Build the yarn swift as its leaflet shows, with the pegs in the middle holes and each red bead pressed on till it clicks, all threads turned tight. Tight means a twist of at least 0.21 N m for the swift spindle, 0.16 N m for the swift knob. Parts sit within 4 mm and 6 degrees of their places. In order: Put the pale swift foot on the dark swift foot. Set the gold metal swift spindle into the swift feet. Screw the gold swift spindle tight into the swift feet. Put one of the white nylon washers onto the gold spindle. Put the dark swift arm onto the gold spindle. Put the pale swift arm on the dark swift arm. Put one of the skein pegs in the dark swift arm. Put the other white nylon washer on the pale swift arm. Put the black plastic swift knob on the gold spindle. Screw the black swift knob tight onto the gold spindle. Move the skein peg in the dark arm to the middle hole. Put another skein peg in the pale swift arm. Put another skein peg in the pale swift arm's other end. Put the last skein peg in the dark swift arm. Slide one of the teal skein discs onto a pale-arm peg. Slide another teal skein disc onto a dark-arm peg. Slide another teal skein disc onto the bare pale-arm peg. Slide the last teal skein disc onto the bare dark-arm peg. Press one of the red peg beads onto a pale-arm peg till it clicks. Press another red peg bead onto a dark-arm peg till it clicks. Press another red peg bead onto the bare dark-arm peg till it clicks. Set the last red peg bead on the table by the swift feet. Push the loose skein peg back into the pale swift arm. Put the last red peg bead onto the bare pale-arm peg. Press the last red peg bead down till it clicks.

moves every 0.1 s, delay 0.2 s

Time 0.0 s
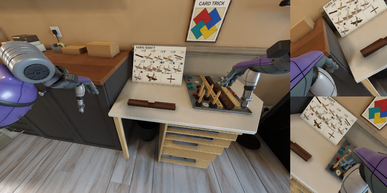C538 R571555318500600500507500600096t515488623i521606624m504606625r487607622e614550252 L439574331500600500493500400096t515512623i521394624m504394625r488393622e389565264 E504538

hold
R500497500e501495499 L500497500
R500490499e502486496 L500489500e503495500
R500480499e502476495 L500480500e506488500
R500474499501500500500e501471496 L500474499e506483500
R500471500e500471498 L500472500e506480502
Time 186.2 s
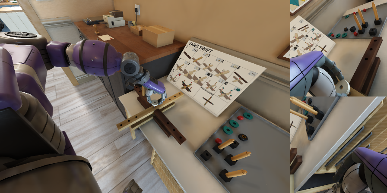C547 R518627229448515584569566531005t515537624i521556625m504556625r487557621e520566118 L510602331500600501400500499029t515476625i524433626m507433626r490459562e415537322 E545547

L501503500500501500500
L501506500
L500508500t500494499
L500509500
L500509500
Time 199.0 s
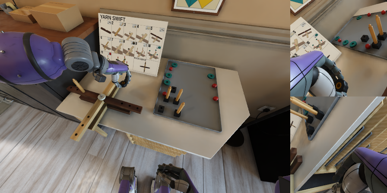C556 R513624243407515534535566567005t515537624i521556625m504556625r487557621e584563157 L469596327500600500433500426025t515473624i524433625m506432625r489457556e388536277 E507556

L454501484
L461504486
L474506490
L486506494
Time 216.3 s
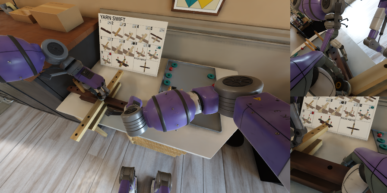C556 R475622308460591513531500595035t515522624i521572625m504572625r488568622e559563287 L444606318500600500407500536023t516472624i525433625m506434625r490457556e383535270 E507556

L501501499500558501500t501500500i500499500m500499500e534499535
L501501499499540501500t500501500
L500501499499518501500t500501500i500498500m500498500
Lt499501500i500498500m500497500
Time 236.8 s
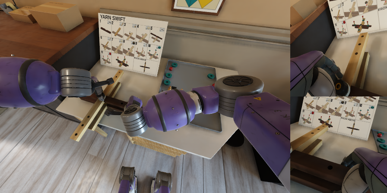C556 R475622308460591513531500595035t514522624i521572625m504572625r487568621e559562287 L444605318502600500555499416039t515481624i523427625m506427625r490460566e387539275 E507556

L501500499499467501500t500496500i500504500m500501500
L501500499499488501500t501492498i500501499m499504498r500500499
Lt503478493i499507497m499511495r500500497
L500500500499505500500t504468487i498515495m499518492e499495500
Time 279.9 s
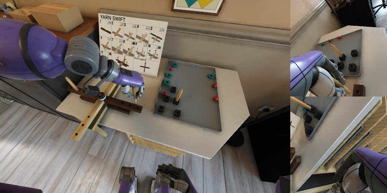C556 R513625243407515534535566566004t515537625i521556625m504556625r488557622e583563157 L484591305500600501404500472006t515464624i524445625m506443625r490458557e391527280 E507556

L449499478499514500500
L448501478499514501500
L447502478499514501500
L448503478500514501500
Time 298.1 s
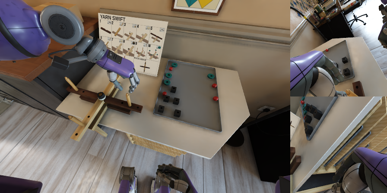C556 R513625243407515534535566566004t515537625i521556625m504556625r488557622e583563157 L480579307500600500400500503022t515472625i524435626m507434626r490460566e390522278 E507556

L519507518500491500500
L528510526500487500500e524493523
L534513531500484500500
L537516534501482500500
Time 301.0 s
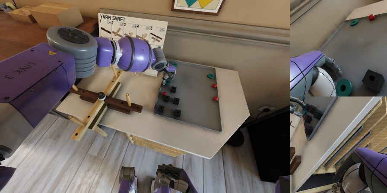C556 R513625243407515534535566566004t515537625i521556625m504556625r488557622e583563157 L532622355500600500428500431049t515485625i524421626m507421626r490460566e455543305 E507556

hold
Lt500497500i500503500m500503500
Lt500491500i500509500m500509500
Lt500488500i500512500m500513500
Lt500487500i500512500m500512500
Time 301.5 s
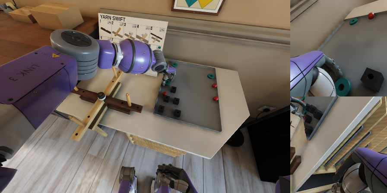C556 R513625243407515535535566566004t515537625i521556625m504556625r488557622e583563157 L532623356500600500428500431047t515485625i524422626m507422626r490460566e455544305 E507556

Lt500495499i500506499m500506499
Lt501493498i499502499m500501498r500500499
Lr500500498
Lr500500497
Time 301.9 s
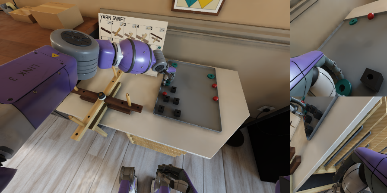C556 R513625243407515535535566566004t515537625i521556625m504556625r488557622e583563157 L532623356500600500428500431034t515481626i524432626m507432626r490460566e455544305 E507556

Lm500501500r500500497
hold
hold
L500499501r500499499
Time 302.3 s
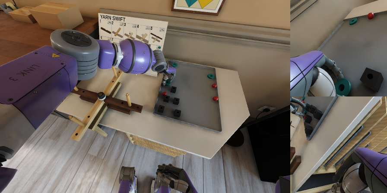C556 R513625243407515535535566566004t515537625i521556625m504556625r488557622e583563157 L532623356500600500428500431034t515481625i524431626m507431625r490460563e455544305 E507556

L500497501
L500493500e501492502
L500489500
L500484500
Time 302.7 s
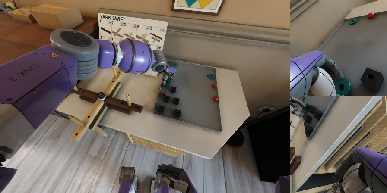C556 R513625243407515534535566566004t515537625i521556625m504556625r488557622e583563157 L532623356500600500428500431034t515480624i524431626m507431625r490459562e455544305 E507556

L499481500
L500482500
L500487500
L500494500
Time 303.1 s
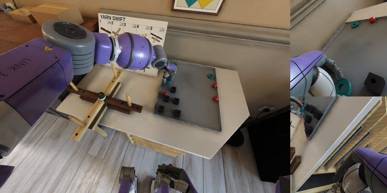C556 R513625243407515535535566566004t515537625i521556625m504556625r488557622e583563157 L532617355500600500428500431034t515480624i524431626m507431625r490459562e454540306 E507556

hold
hold
hold
L500493500
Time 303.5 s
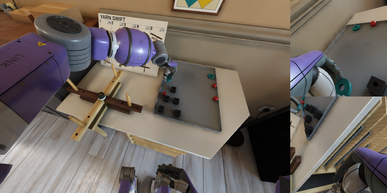C556 R513625243407515534535566566004t515537625i521556625m504556625r488557622e583563157 L532614356500600500428500431034t515480624i524431626m507431625r490459562e453538306 E507556

L499485499500501500500
L494475495500503500500
L487471490500506500500e478478501
L476469483500510500500
L467473476499514500500
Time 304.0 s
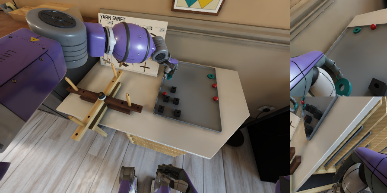C556 R513625243407515535535566566004t515537625i521556625m504556625r488557622e583563157 L531608355500600500426500432034t515480624i524431626m507431625r490459562e450534306 E507556

L461477472499516500500
L459479471499517500500
L458480469499518500500e449490484
L457480468499519500500
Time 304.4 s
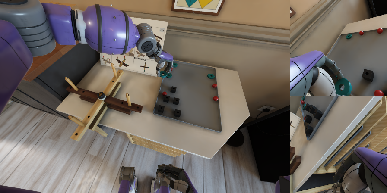C556 R513625243407515534535566566004t515537625i521556625m504556625r488557622e583563157 L519597346500600501416501446034t515480624i524430626m507431625r490459562e433526304 E507556

L457481468499519501500
L457482469499518501500
L457483469499518500500t500495499i500504499m500503499
L457484468499519500500e461500472
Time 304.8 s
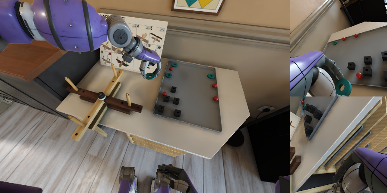C556 R513625242407515534535566566004t515537625i521556625m504556625r488557622e583563157 L502588334500600501405501469034t515480624i524430626m507431625r490459562e413523297 E507556

L457485468499519500500
L456485468499519501500
L456487468499518501500
L456488468499516501500
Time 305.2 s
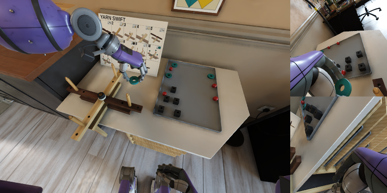C556 R513625243407515534535566566004t515537625i521556625m504556625r488557622e583564157 L484582321501600501400501495034t515481624i524431625m507432625r490459562e396524285 E507556

L456490468499512500500
L456492468499508500500
L454493467
L456494468
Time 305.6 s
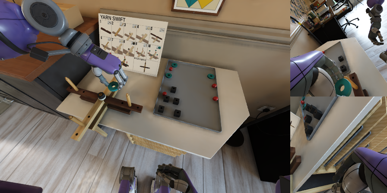C556 R513625243407515534535566566004t515537625i521556625m504556625r488557622e583564157 L467576308501600501401500516034t515481624i524431625m507432625r490459562e384526271 E507556

L456494468
L456495468
L459499471
L465502475e495510458
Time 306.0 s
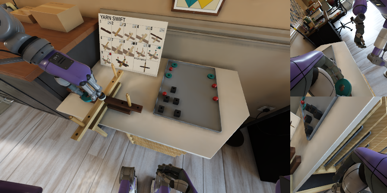C556 R513625243407515534535566566004t515537625i521556625m504556625r488557622e583564157 L446573293501600501402501519034t515481624i524431625m507432625r490459562e373530244 E507556

Re499501500 L476504483e498510472
L487504490
L494503496
L497503498
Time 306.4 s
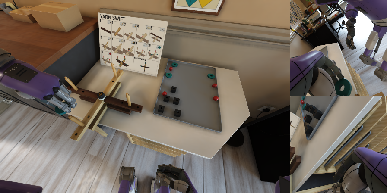C556 R513625242407515534535566566004t515537625i521556625m504556625r488557622e583563157 L434573284501600501402501519034t515481624i524431625m507432625r490459562e371532231 E507556

hold
hold
hold
L500504500499501500500
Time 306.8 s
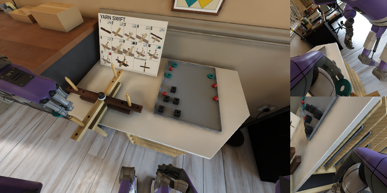C556 R513625243407515535535566566004t515537625i521556625m504556625r488557622e583563157 L433574283500600500402500519034t515481624i524431625m507432625r490459562e371533229 E507556

L500509500
L501516500499500500500
L501520500
L500520500
L500518500
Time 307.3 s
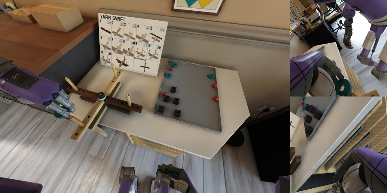C556 R513625243407515535535566566004t515537625i521556625m504556625r488557622e583563157 L433578283500600499402501520034t515481624i524431625m507432625r490459562e371533230 E507556

L500514500
L500510500
L500507500
L500505500
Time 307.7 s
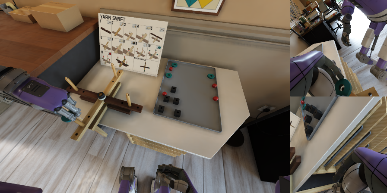C556 R513625243407515535535566566004t515537625i521556625m504556625r488557622e583563157 L433585283500600499402501520034t515481624i524431625m507432625r490459562e371533230 E507556

hold
hold
hold
L500505500t501494500
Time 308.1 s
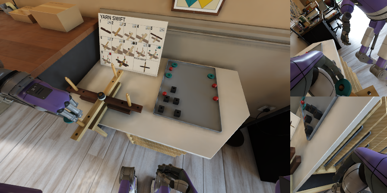C556 R513625243407515535535566566004t515537625i521556625m504556625r488557622e583563157 L433588283500600499402501520034t515481624i524431625m507432625r490459562e371533230 E507556

L500511500
L500520500
L500526500
L500530499
L500530500
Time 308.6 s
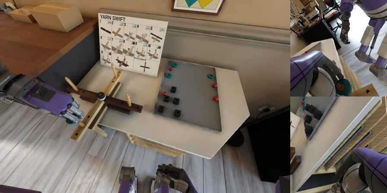C556 R513625243407515535535566566004t515537625i521556625m504556625r488557622e583563157 L433592283500600499402501520034t515481625i524431625m507432625r490459562e371533231 E507556

L500526500
L500520500
L500513499
L500506500
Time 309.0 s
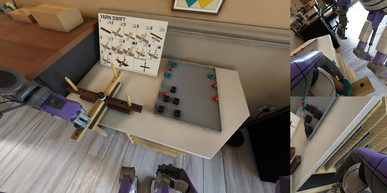C556 R513625243407515534535566566004t515537625i521556625m504556625r488557622e583563157 L433604283500600499402501520034t515481625i524431625m507432625r490459562e371533234 E507556

hold
L500501500
hold
hold
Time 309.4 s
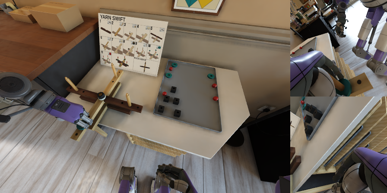C556 R513625243407515535535566566004t515537625i521556625m504556625r488557622e583563157 L433608283500600499402501520034t515481625i524431625m507432625r490459562e371533235 E507556

Lt501495500i499502500m500501500
Lt500498500i500501500
Lt500501500i500499500m500499500
Lt500502500i500499500m500499500
Lt500502500i500498500m500498500
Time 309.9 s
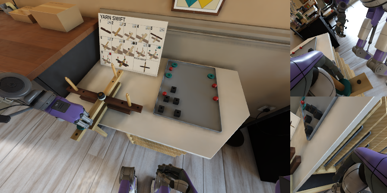C556 R513625243407515535535566566004t515537625i521556625m504556625r488557622e583563157 L433608283500600499402501520035t515481625i524431626m507431626r490459562e371533235 E507556

Lt500503500i500497500m500497500
Lt500502500i500497500m500496500
Lt500499500r500500502
Li500498500m500497500r500501503
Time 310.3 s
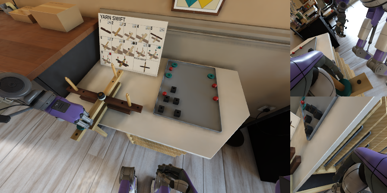C556 R513625243407515535535566566004t515537625i521556625m504556625r488557622e583563157 L433608283500600499402501520040t515484625i524428626m507429626r490459562e371533235 E507556

L500498500t500501500i500495500m500495500r500501504
L500494500t500502499
L500485500
L500475500
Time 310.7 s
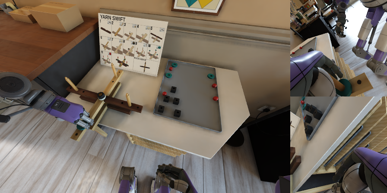C556 R513625243407515535535566566004t515537625i521556625m504556625r488557622e583563157 L433607283500600499402501520045t515483625i524424626m507424626r490460565e371533235 E507556

L500465500e500502489
L500459500e501503490
L500456500e500503493
L500458500500500500500
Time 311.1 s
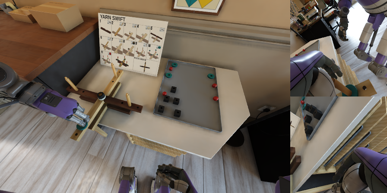C556 R513625242407515534535566566004t515537625i521556625m504556625r488557622e583563157 L433595283500600499402500520048t515485624i524422626m507422626r490460566e371533232 E507556

L500468500
L501478500500500500500
L500490500
L500497500
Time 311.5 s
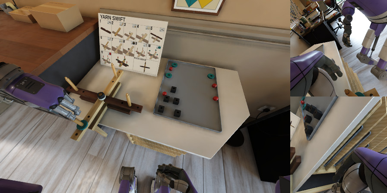C556 R513625243407515535535566566004t515537625i521556625m504556625r488557622e583563157 L433580283500600500402500520048t515485624i524422626m507422626r490460566e371534229 E507556

hold
hold
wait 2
B500498496
B499491486
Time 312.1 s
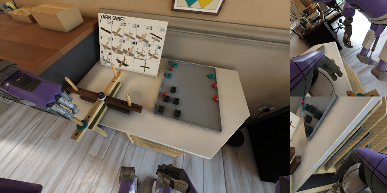C556 R513625243407515534535566566004t515537625i521556625m504556625r488557622e583563157 L433579283500600500402500520048t515485624i524422626m507422626r490460566e371533229 E507556

B499482473
B498475461
B497472456
B497472456
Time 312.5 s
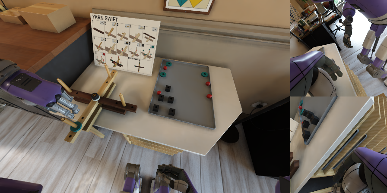C556 R513625243407515535535566566004t515537625i521556625m504556625r488557622e583563158 L433579283501600500402501520048t515485624i524422626m507422626r490460566e370533228 E507556

B498477464
B499485476
hold
hold
